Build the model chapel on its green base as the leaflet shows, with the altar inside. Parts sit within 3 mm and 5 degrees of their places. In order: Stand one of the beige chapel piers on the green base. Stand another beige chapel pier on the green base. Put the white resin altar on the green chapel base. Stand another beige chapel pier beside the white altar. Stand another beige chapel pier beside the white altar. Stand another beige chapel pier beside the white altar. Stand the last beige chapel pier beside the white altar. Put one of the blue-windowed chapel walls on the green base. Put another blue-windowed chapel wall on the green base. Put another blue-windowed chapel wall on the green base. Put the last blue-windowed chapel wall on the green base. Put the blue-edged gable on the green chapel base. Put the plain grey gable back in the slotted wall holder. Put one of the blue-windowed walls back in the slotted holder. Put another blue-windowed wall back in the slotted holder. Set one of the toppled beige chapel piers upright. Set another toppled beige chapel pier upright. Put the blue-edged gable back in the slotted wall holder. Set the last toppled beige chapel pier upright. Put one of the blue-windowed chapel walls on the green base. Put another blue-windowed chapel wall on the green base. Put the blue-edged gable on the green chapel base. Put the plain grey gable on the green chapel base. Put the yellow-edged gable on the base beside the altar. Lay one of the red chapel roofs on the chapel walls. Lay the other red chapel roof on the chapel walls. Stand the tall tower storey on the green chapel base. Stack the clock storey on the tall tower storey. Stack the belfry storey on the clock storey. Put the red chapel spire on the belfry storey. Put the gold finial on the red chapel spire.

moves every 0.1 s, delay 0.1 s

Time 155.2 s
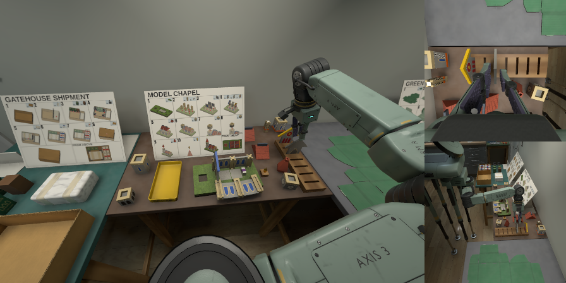C543 R589592358531595504508501400018e581549267 E495543

R500497500
R500499500
hold
hold
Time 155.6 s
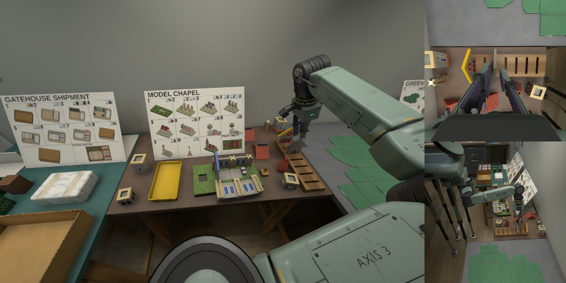C543 R589590358531595504508501400018e580548267 E495543

hold
B497498500
B491495500
B482490500
B473485500
